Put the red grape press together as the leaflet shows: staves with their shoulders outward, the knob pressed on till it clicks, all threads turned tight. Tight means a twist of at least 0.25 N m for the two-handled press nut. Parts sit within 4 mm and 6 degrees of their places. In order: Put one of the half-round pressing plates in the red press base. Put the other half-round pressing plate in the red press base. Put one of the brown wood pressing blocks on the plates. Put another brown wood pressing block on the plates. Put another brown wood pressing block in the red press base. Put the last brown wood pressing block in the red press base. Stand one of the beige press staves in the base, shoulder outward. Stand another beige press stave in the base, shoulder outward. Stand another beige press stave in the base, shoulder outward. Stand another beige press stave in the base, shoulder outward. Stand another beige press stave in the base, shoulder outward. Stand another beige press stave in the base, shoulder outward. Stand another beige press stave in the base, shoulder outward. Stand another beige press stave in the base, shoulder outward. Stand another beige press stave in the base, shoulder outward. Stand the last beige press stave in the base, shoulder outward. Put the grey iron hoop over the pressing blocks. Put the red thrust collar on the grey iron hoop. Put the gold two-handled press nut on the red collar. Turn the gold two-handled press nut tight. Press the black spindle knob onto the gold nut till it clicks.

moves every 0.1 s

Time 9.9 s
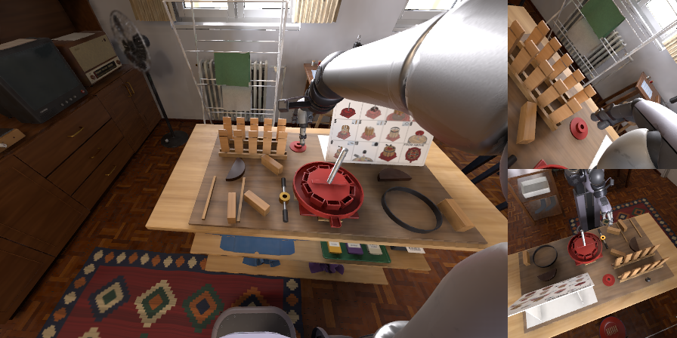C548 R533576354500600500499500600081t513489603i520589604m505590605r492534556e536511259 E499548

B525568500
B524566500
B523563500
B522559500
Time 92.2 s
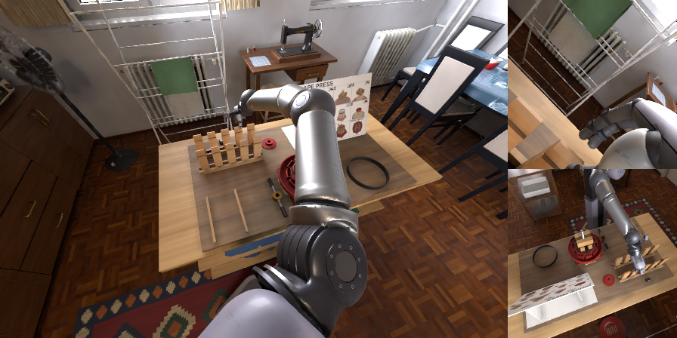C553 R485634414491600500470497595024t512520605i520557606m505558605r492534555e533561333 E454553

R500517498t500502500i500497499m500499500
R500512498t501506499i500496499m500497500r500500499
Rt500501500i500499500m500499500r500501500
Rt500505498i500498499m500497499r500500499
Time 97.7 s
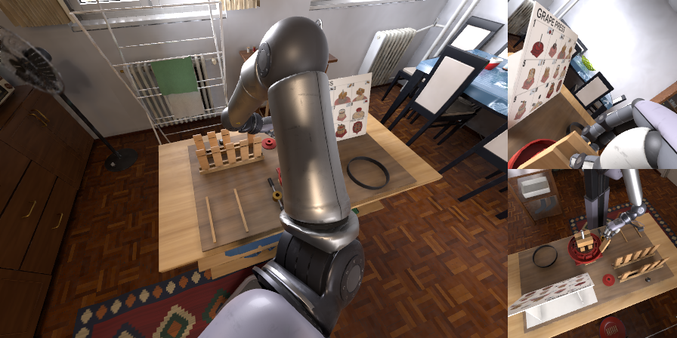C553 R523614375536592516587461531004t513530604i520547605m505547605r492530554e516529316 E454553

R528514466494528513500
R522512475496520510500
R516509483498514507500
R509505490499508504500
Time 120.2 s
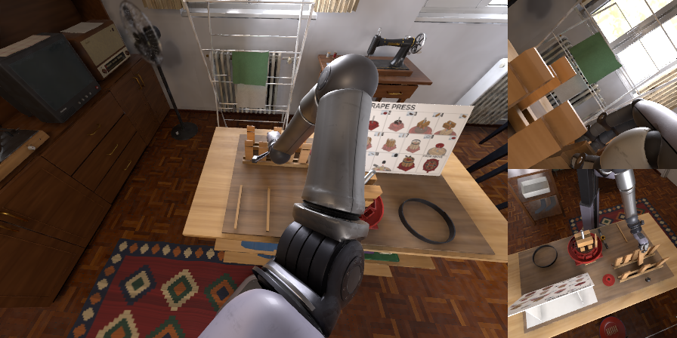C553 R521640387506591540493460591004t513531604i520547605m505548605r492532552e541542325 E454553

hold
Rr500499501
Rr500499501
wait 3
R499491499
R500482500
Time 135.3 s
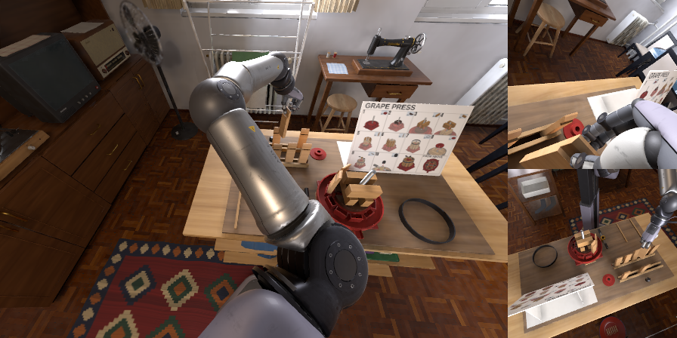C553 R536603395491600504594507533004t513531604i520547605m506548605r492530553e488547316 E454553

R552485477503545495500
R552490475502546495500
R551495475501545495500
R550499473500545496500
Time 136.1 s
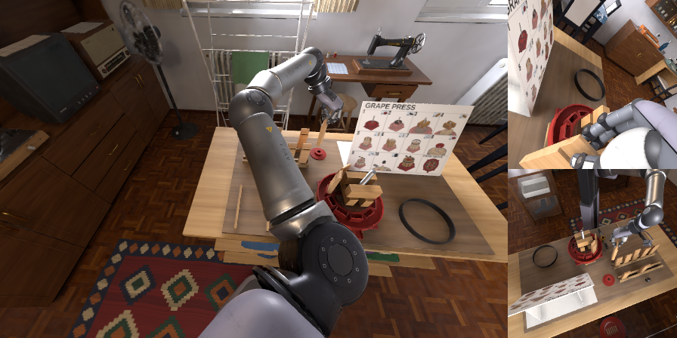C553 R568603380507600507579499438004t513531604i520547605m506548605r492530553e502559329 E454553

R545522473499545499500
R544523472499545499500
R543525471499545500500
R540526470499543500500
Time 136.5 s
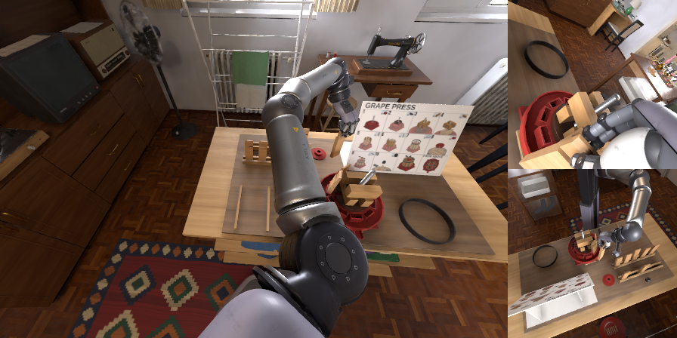C553 R583610372510599502539497408004t513531604i520547605m506548605r492530553e520564334 E454553

R535525469499539501500e555520502
R529523471499533501500
R520518475500524501500
R513513481500516500500
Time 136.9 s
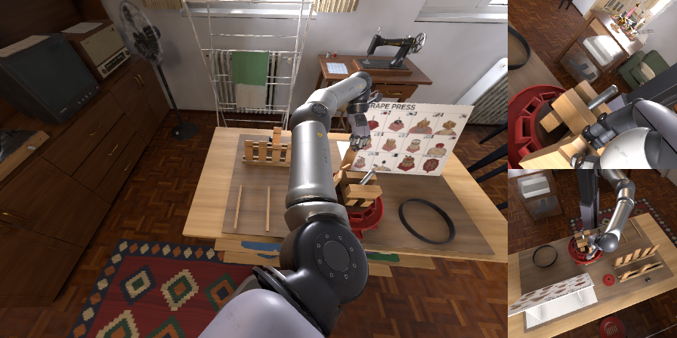C553 R592618364509600497504496400004t513531604i520547605m506548605r492530553e535570334 E454553

R506508488500509500500
hold
hold
hold
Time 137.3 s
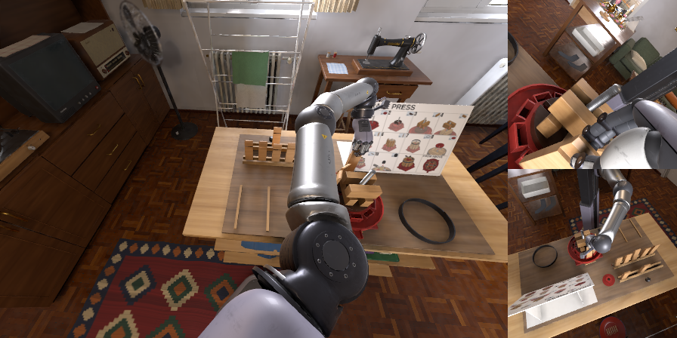C553 R595621360508600496493496400004t513531604i520547605m506548605r492530553e537571334 E454553

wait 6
R498500498499500500500
R498502497496501499500
R498503496494501499500
R499505495492502499500
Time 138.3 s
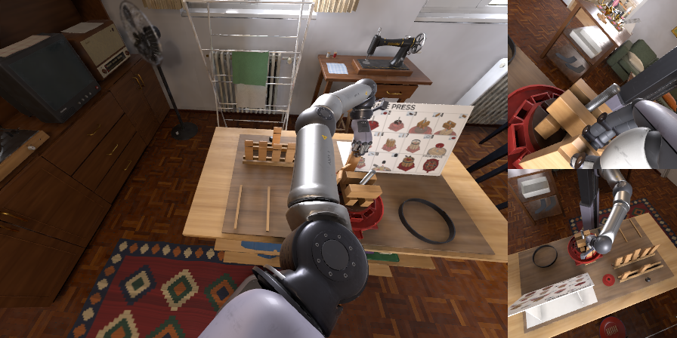C553 R594621359509599492493493400004t513531604i520547605m506548605r492530553e538572334 E454553

R500505495493502499500
R499505497495501500500
hold
R497502500
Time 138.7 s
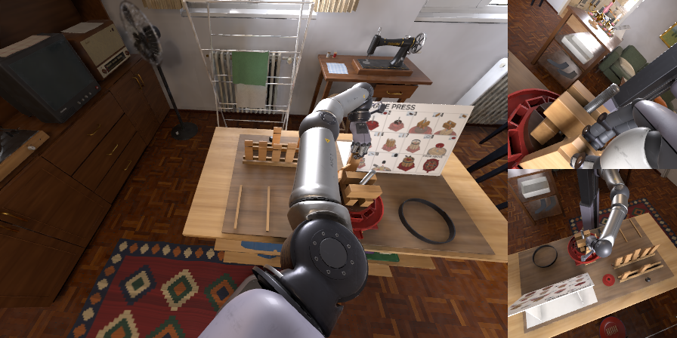C553 R594623358509599486491487401004t513531604i520547605m506548605r492530553e541575334 E454553

R497501501
R496501502
R496500501501500500500
R498500498503500501500
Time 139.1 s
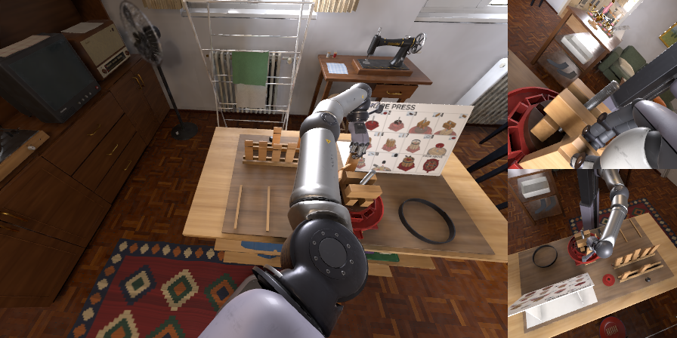C553 R594624359509599486492487401004t513531604i520547605m506548605r492530553e541575334 E454553

R500500495505501501500
R501500492506501502500
R502500491506501502500
R502500491506500502500
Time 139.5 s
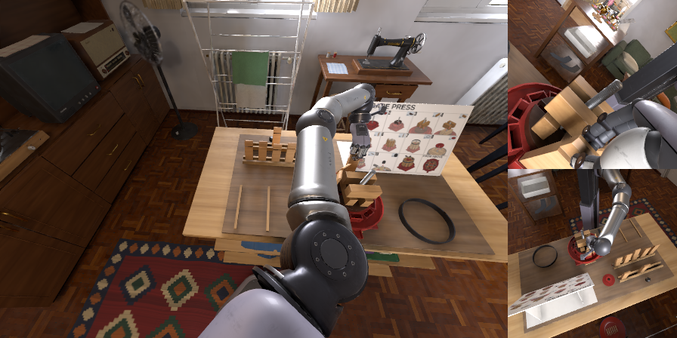C553 R594624358507599491491492401004t513531604i520547605m506548605r492530553e538573334 E454553

R502501491506500502500
R502502491506500502500
R502502492505500502500
R502503492505500502500
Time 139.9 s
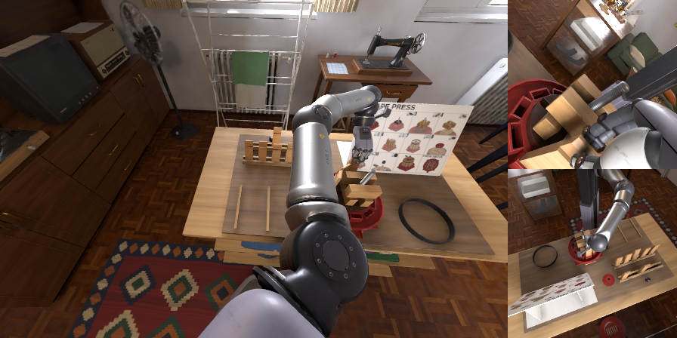C553 R595625355505600498491498400004t513531604i520547605m506548605r492530553e535571334 E454553

R502503492505500501500
R501504493504500501500
R501505495503500501500
R501506496502500501500
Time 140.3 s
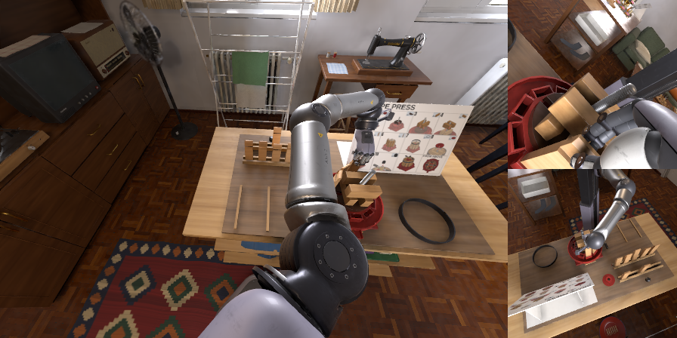C553 R595626354503600502491502400004t513531604i520547605m506548605r492530553e534570334 E454553

R501506497502500501500
R500506497
R500506497502500500500
R500506497502500500500
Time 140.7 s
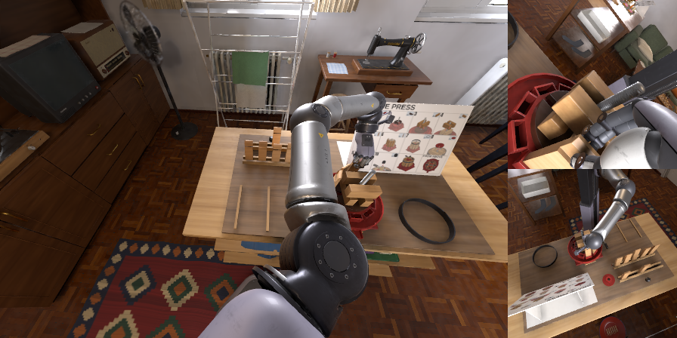C553 R596629353502600504491504401004t513531604i520547605m506548605r492530553e534570334 E454553

R500504497
hold
hold
hold
Rt501509497i499495498m500496498r500499501
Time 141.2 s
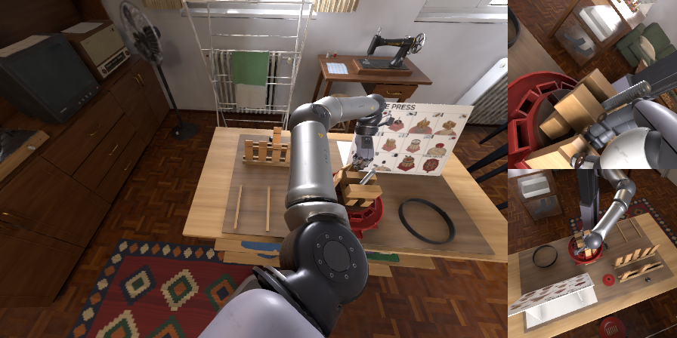C553 R596630353502600505491506401005t513530604i520548605m506548605r492530554e534570334 E454553

R499498499t500503499i500498499m500498499r500499500
R499497499t500499500i500501500m500501500r500501500
R499495499t500498500i500502500m500502500r500501499
R499491499t500497500i500503500m500503500
R498487500500499500500t500496500i500504500m500504500
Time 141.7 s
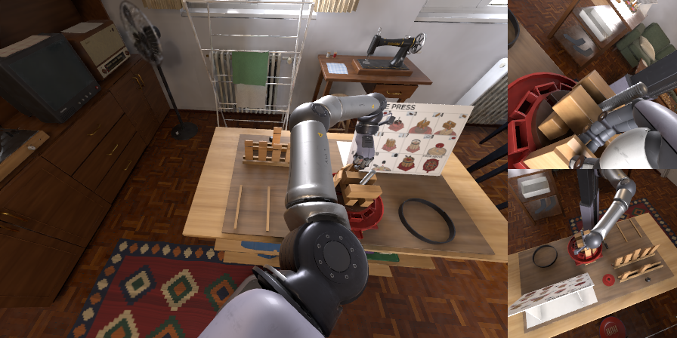C553 R596628353502600505491506401010t513528604i520550605m506551605r492530553e534569334 E454553

R492482503499494500500t500497500i500504500r500500501
R483480507498486500500r500502502
R471480514497476500500
R459482520497467500500r500503502
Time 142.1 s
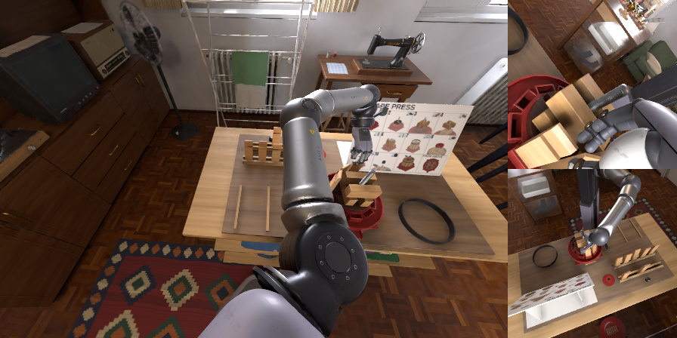C553 R590623356501600504507504400015t512525604i520554605m506553605r492532555e528567335 E454553

R451487525496460500500
R446492528496457500500e441499492
R444496530496456499500
R444497531496456499500
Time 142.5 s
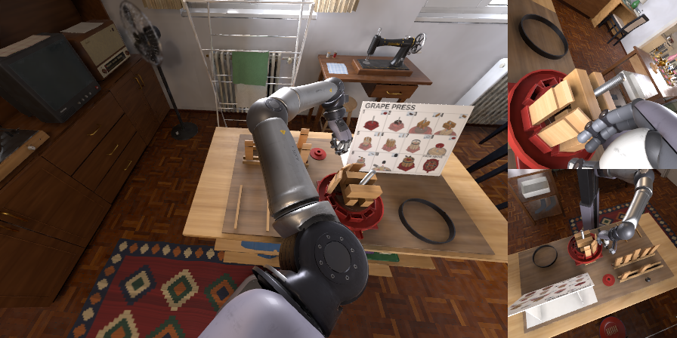C553 R574620365501600500552500414016t512525604i520554605m506553605r492534556e509565332 E454553

R443498531496456498500
R443498531497456498500
R442499531497456498500
R442499531498456497500
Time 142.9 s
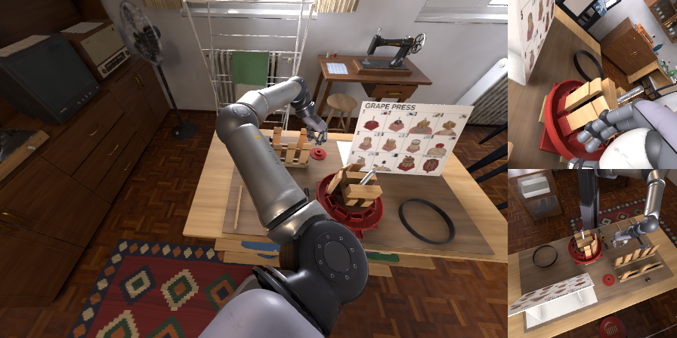C553 R556620375504600497586495449016t512525604i520554605m506553605r492534556e493565326 E454553

R443500531498456497500e463503477
R445501530499458497500
R451503526499463497500
R458505522499468498500
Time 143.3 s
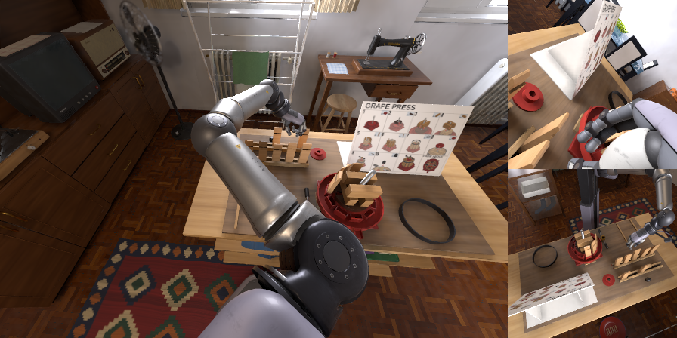C553 R539621385508600498599491492016t513525604i520554605m506553605r492534556e483565319 E454553

R470506516500476498500
R479506510500484499500
R488504505501491499500
hold
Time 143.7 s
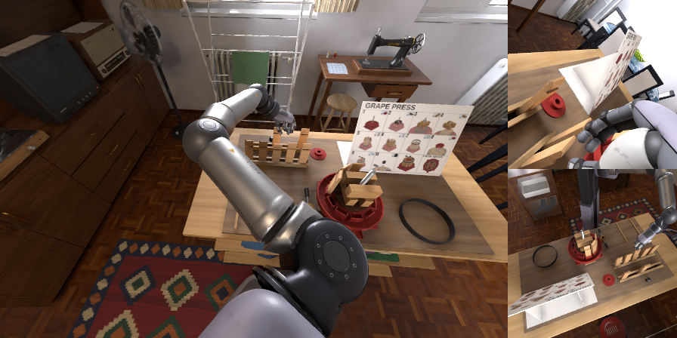C553 R533623388510599500599490510016t512525604i520554605m506553605r492534556e479566316 E454553

hold
hold
hold
B498498497
B492491489
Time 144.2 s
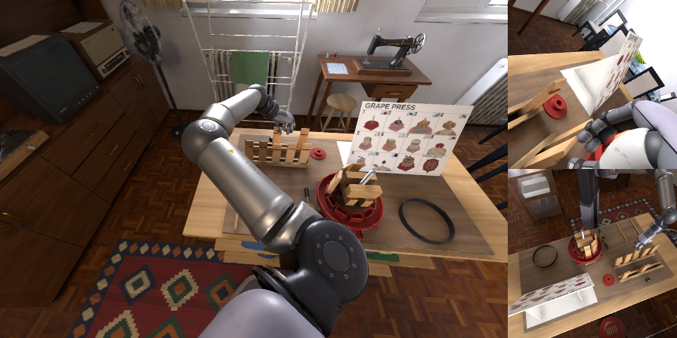C553 R532623389511599500599490511016t512525604i520554605m506553605r492534556e479566315 E454553

B484480478
B475470467
B468462457
B462457449
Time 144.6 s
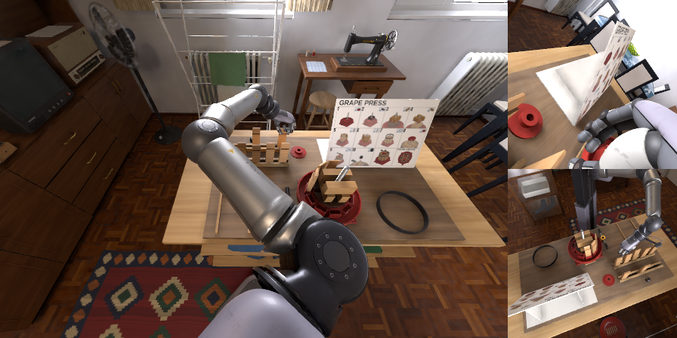C553 R533623388511599500599489511016t512525604i520554605m506553605r492534556e479566315 E454553

B459453444
B457451442
B457452443
B460455447
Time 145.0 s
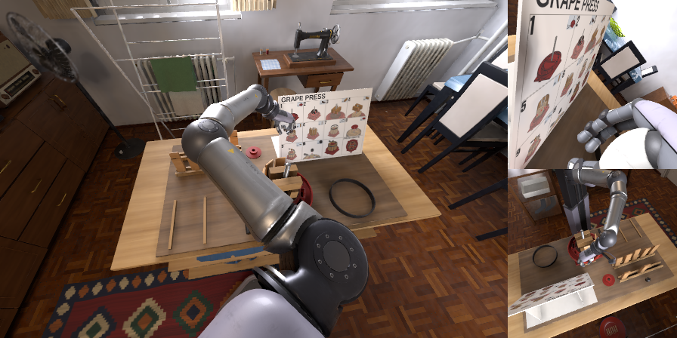C553 R532623388510599500599490511016t512525604i520554605m506553605r492534556e478566315 E454553

R499499497500500500500 B465460453
B471466461
B479475471
R497499499 B488485483
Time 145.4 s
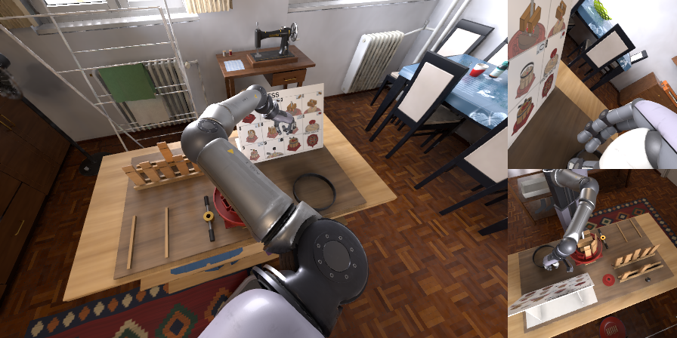C553 R532623388510600500599490511016t512525604i520554605m506553605r492534556e477566315 E454553

hold
hold
hold
hold
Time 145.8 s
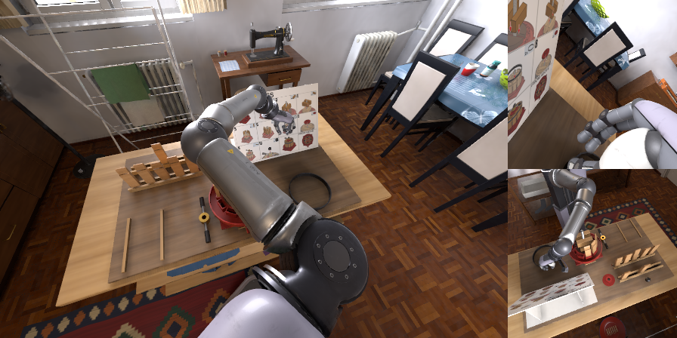C553 R532623388510599500599490511016t512525604i520554605m506553605r492534556e479566315 E454553

hold
R502499499
hold
hold
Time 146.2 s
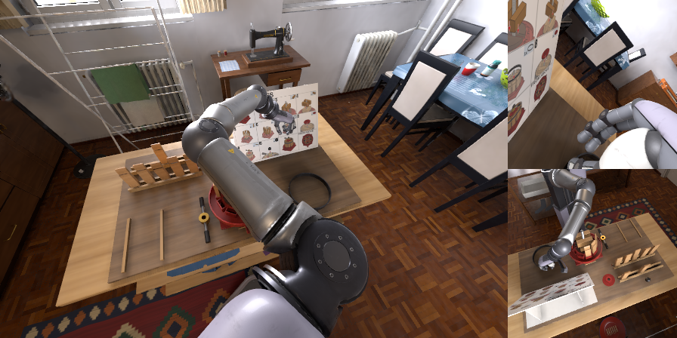C553 R532623389510599500599490511016t512525604i520554605m506553605r492534556e478566315 E454553

R500499499e502496501
Re507484503
Re513472504
Re518465505
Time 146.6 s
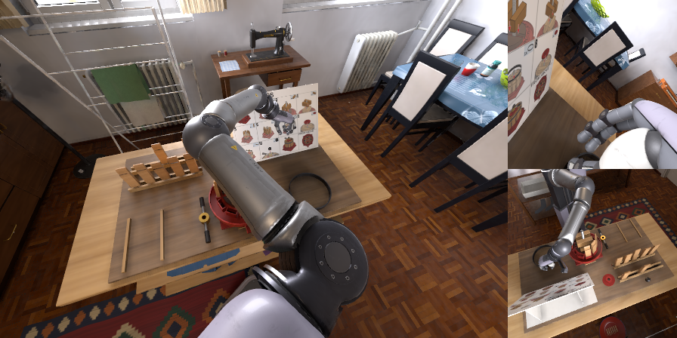C553 R533623389510599500599490510016t512525604i520554605m506553605r492534556e480562316 E454553

Re522464506
Re526465506
Re529468508
Re531470507
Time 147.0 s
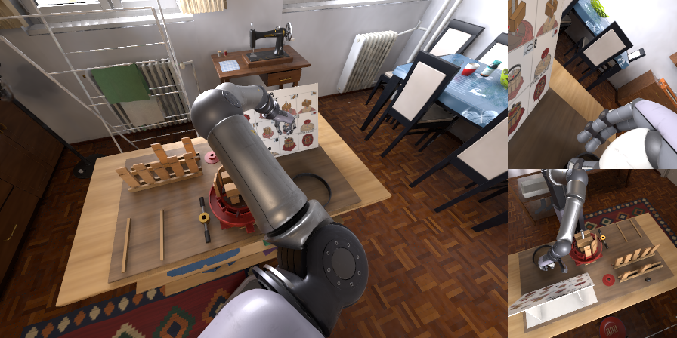C553 R533623388510599500599490510016t512525604i520554605m506553605r492534556e488551318 E454553

Re534473508
Re536476508
Re539479508
Re542483509
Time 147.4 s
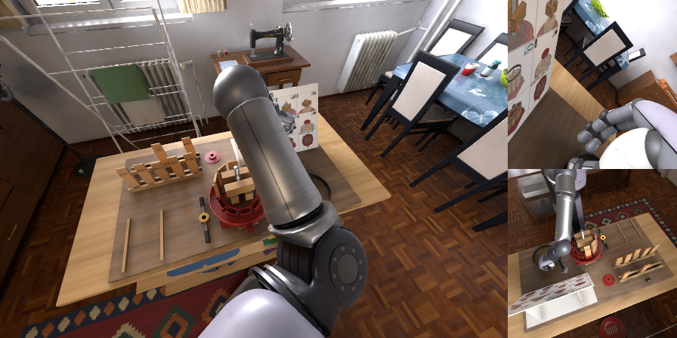C553 R532623388510599500599490510016t512525604i520554605m506553605r492534556e499543320 E454553

Re536488507
hold
hold
hold
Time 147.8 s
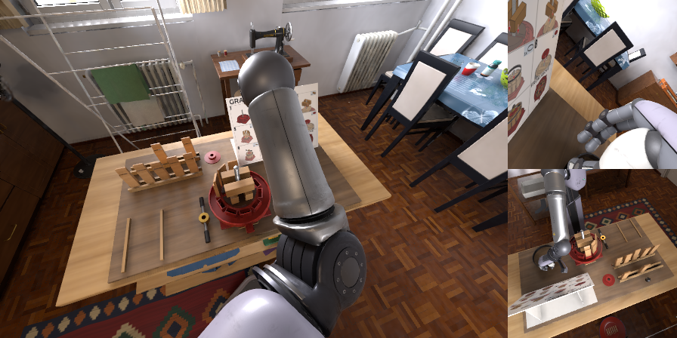C553 R532623389510599500599490511016t512525604i520554605m506553605r492534556e507540322 E454553

hold
hold
hold
R492494497500496500500t500499500i500501500m500501500
R480490495500491500500
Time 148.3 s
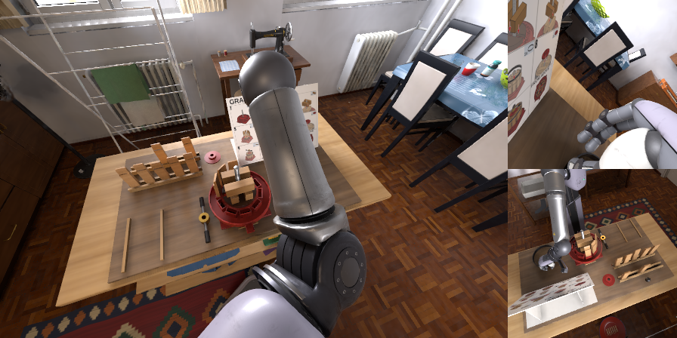C553 R532623388510599500599490511016t512525604i520554605m506554605r492534556e507540322 E454553

R461488492500483499500
R445490488499476499500e479483479
R432494486499470499500e474485476
R425498485499467499500e473487475
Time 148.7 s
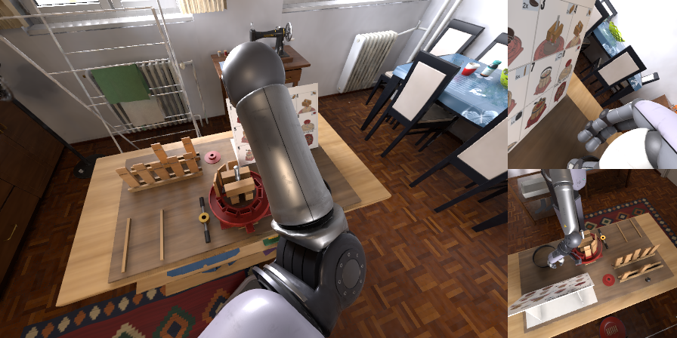C553 R517620386511599502594489533017t512524604i520555605m506554605r492534556e501535316 E454553

R422501484499465499500e471492475
R421503483499465498500e471495475
R420504483499464498500e472498477
R420504483499464498500e474500478
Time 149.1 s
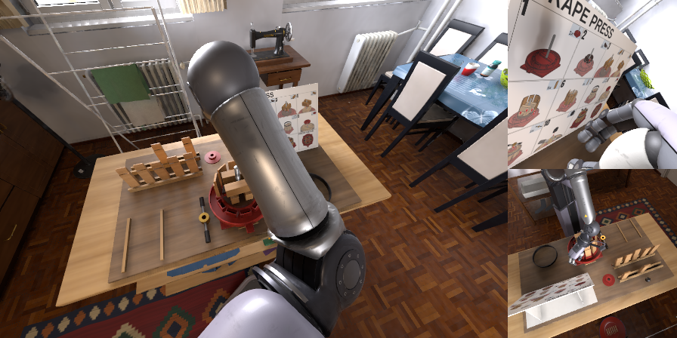C553 R492621381512599505574488566018t512524604i520555605m506554605r492534556e492533308 E454553

R420505484500464499500e476503480
R421505484500465499500
R421505484500465499500
R421505483500465499500
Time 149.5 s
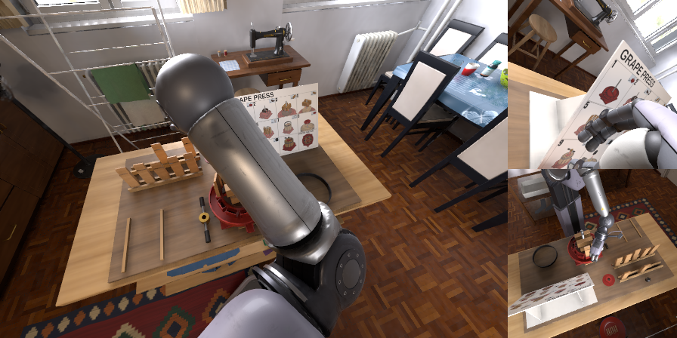C553 R467622377511599509542487590018t512524604i520555605m506554605r492534556e484534302 E454553

R421506483500464499500
R421507483500464499500
R423508484501465499500e485516498
R426509485501467499500
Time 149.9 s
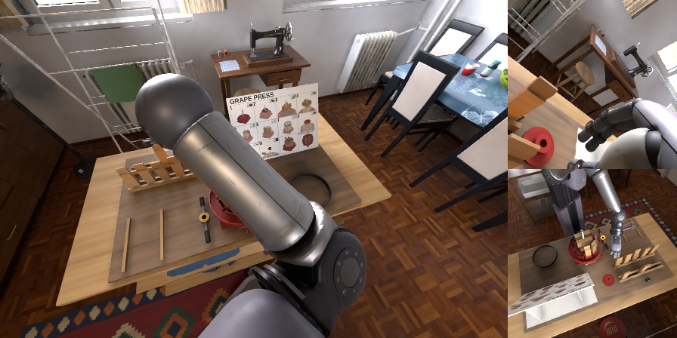C553 R445624373509599512509487599018t512524604i520555605m506554605r492534556e478538299 E454553

R435512487501471499500
R446514489501476500500
R461514491501482500500
R475511494501488500500
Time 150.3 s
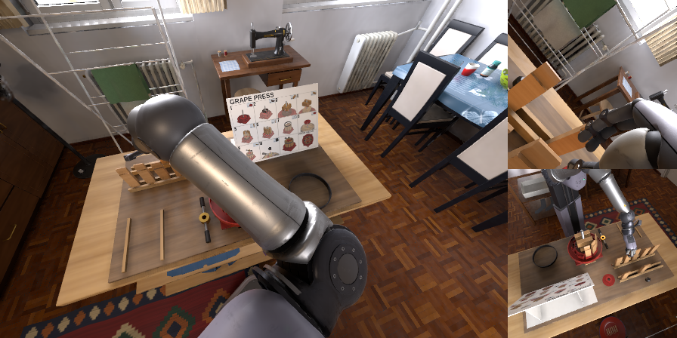C553 R423629369505599516476486596018t512524604i520555605m506554605r492534556e474545300 E454553

R487507496
R494503498500497501500
hold
hold
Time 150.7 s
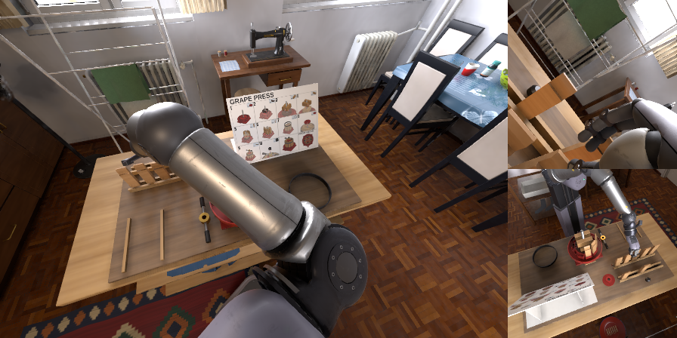C553 R419631368504599516470486594018t512524604i520555605m506554605r492534556e473548301 E454553

R501499499500500500500
R501499499
hold
R501503498
R501512495501500499500
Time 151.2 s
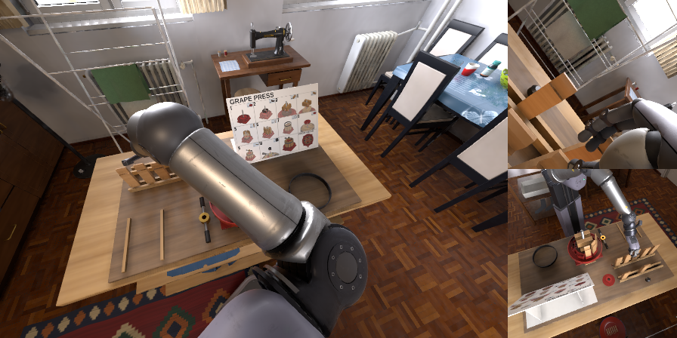C553 R420632368504599516470486594018t512524604i520555605m506554605r492534556e473548301 E454553

R501519494
R501521494
R501516497
R500509498
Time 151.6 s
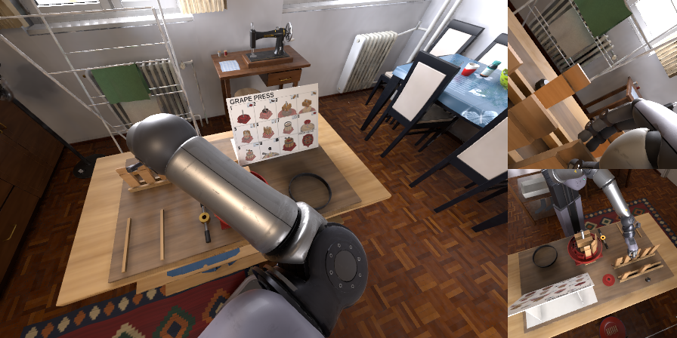C553 R420638367505598517470486594018t512524604i520555605m506554605r492534556e471551299 E454553

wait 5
R501499499
hold
hold
R501498499
hold
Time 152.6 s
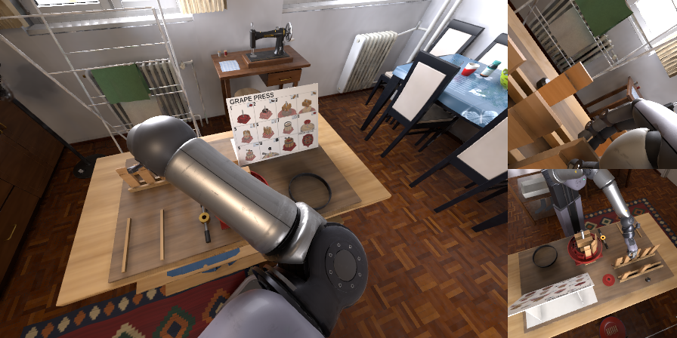C553 R420639367505598517470486594018t512524604i520555605m506554605r492534556e470552299 E454553

hold
hold
R500500499500499500500t500504500i500495500m499495500
R500500499500499501500t500505500
Ri500494500m500494500
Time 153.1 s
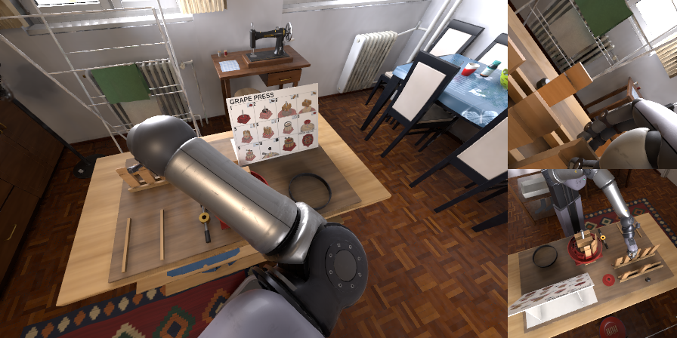C553 R420639367505598517469486594012t512527604i520551606m505551606r492534556e470552299 E454553

R500500499t500504500i500494500m500494500
Rt500504500i500494500m500494500
Rt500499500m500499500
Rt501505498i499498498m500498498r500500499
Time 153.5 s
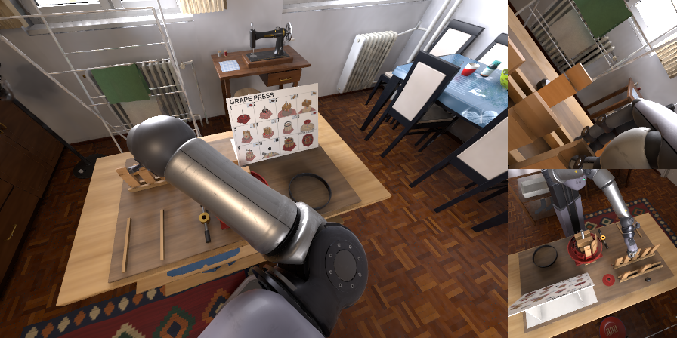C553 R420639367504599517469485594006t512528605i520547606m505547606r492534556e470552299 E454553

Rt501511496i499496498m500496497r500500498
Rt502515495i499495498m500494497r500500497
Ri499494498
Rt501510497r500498499
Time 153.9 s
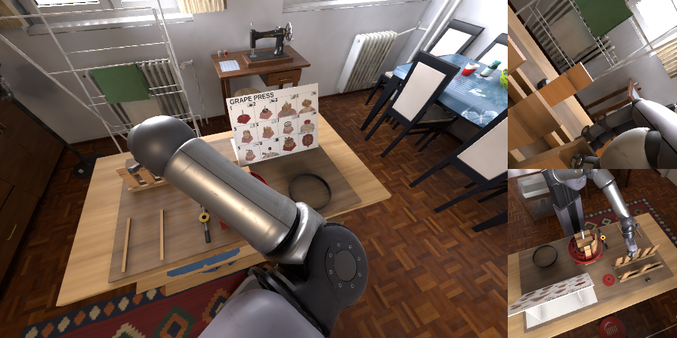C553 R420639367504599517469485594004t513530604i520547606m506547605r492534553e470552299 E454553

R500499499t501511496m499494497r500498499
Rr500498499
Rr500498500
hold
hold
Rr500499501
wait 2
